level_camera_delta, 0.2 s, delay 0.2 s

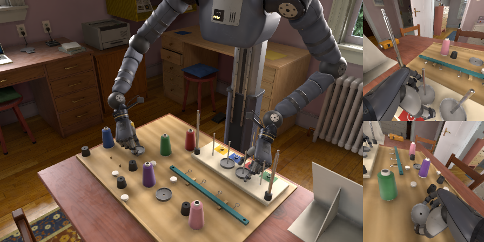R -193 715 949, 34 94 1, 5 0 -100, 35, tips 15 12 124, 15 80 125, 7 44 64, -10 41 57, -21 41 51. L 229 699 787, -54 84 -3, -5 1 100, 53, tips 14 1 124, 15 -90 126, 6 -43 72, -10 -41 62, -22 -39 56. Base. Camera 746, 0 52 85, 100 1 0

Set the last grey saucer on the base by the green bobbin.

R509424501501513501485t501515498i501485498m500501499r499501499l500501499 L498431500500506497497t501495500i500500500m500499501r500500503l500500502 B500500500
